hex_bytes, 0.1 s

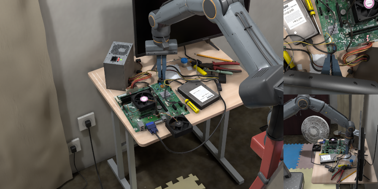R 36 1293 1560, 0 100 -10, -100 0 -3, 6. Camera 1312, -3 67 74, 100 4 0

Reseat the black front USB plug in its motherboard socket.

7FD8087F3800800800FF3
